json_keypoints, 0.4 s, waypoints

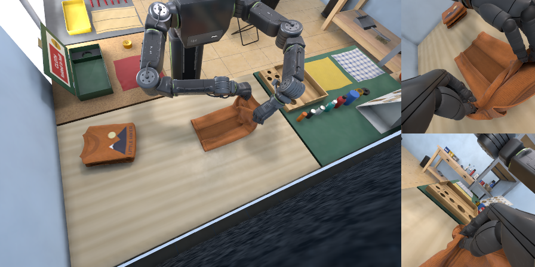R 465 62 118, 0 37 -93, 0 93 37, 0, tips 12 32 104, 18 44 106, 2 41 107, -10 38 102, -23 40 92. L 607 58 118, 0 17 -98, 0 98 17, 0, tips 11 -36 104, 18 -46 105, 4 -47 106, -11 -40 102, -23 -42 92. Base. Camera 907 -431 819, -40 26 -88, 41 91 8
{"right": {"points": [464.0, 18.1, 229.9, 464.5, 53.1, 114.7, 464.6, 71.7, 122.1], "thumb": [11.7, 32.3, 104.0], "index": [18.2, 43.6, 106.0], "middle": [1.9, 41.3, 107.1], "ring": [-10.3, 38.4, 102.4], "little": [-22.7, 39.9, 91.9]}, "left": {"points": [607.6, 37.3, 235.8, 607.2, 68.1, 119.4, 607.3, 48.4, 115.9], "thumb": [10.5, -36.0, 103.9], "index": [17.8, -46.1, 105.3], "middle": [3.9, -46.5, 105.6], "ring": [-10.5, -40.4, 102.3], "little": [-23.3, -41.8, 92.1]}, "base": [0.0, 0.0, 0.000]}

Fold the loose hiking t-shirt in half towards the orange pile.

{"right": {"points": [463.3, 12.9, 230.9, 463.8, 49.1, 116.0, 463.8, 67.6, 123.6], "thumb": [16.8, 64.6, 86.1], "index": [15.9, 23.3, 95.5], "middle": [5.1, 28.2, 98.9], "ring": [-10.3, 38.5, 102.3], "little": [-23.1, 40.7, 91.9]}, "left": {"points": [607.8, 32.4, 237.3, 607.6, 63.4, 121.0, 607.7, 43.7, 117.4], "thumb": [17.8, -66.9, 85.7], "index": [15.8, -27.5, 96.4], "middle": [4.2, -35.8, 100.5], "ring": [-10.6, -40.5, 101.7], "little": [-22.6, -42.2, 92.2]}, "base": [0.0, 0.1, 0.000]}
